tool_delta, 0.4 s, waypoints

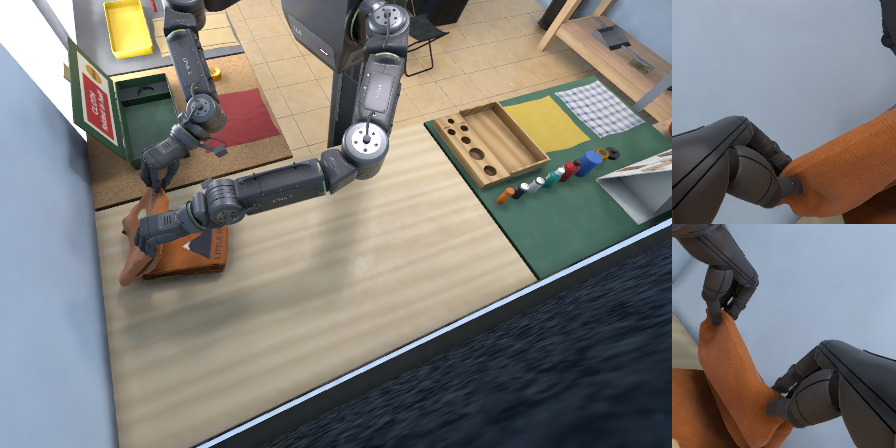R -359 632 424, -36 86 -37, -59 -52 -62, 2, tips 14 31 105, 19 47 107, 1 45 106, -11 40 103, -23 40 92. L -337 632 283, -49 86 -17, 81 52 28, 3, tips 13 -29 105, 18 -44 106, 2 -44 106, -11 -39 102, -23 -40 92. Base. Camera 819, 7 88 48, 100 -8 0

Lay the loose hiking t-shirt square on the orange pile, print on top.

R540427524504500501498t503535480i497476489m503490495r500499499l500500500 L490583519495505507497t504464481i498522489m502510494r500500500l500500500 B500500500
